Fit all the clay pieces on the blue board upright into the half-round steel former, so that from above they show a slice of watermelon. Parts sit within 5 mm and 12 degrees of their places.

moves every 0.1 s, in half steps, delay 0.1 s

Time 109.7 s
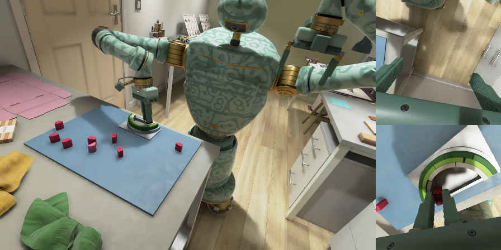C533 R474602407516597483436523573014e416547468 L586537387500600501594500466110e649517377

R501504501500496500500
R501502501
hold
R500500500500500500504
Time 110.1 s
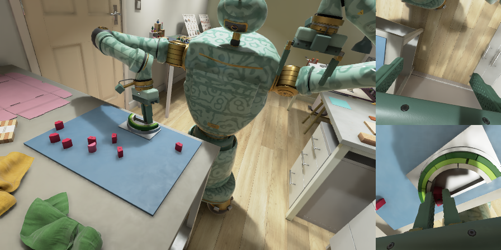C533 R475603407517597484434523572014e416547468 L586537387500600501594500466110e649517377

hold
hold
R501498501
hold
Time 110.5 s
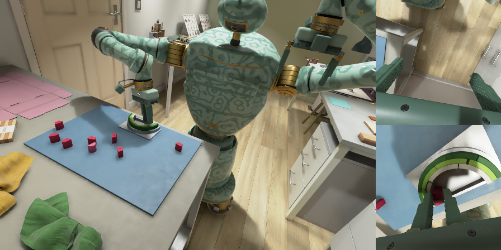C533 R475603407517597484434523572018e416547468 L586537387500600501594500466110e649517377

hold
hold
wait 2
R500490500499500501500
R500482500497498503508
